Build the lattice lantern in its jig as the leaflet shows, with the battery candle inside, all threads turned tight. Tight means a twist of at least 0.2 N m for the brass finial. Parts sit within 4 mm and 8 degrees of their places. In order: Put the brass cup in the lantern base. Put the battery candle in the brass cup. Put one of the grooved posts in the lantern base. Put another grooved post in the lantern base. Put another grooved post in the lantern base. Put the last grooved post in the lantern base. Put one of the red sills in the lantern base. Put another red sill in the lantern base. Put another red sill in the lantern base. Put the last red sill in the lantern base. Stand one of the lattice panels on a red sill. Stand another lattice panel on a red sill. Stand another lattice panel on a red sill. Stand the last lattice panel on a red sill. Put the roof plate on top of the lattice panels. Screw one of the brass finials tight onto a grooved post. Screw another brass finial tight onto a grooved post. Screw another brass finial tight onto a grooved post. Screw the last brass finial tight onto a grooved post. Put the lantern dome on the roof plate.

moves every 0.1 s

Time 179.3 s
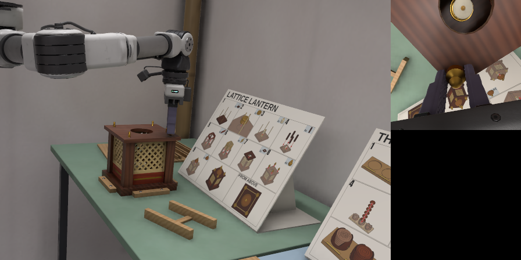C513 R490567529500600500503500600025e438516457

R500501500500559500500
R500501500500559500500e499499499
R500501500500559500500
R500502500500559500500
R500502500499559500500
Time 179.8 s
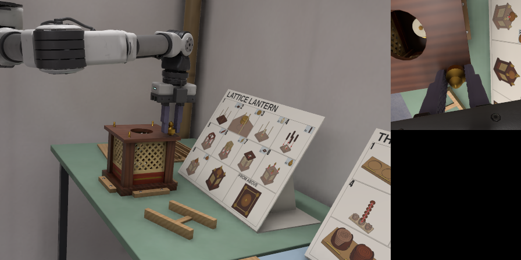C513 R490567529500600500591500542025e437514457

R500502500499556500500
R500502500500542500500
R500502500500528500500
R500501500500521500500
R500501500500519500500
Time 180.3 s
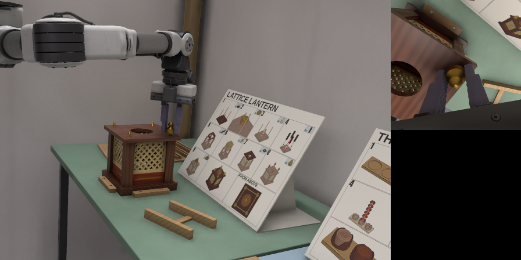C513 R490567529500600500596500471025e437512457

R501502500500519500500
R501502500500522500500
R501502500499536500500e500498500
R500502500499550500500
R500502500500557500500
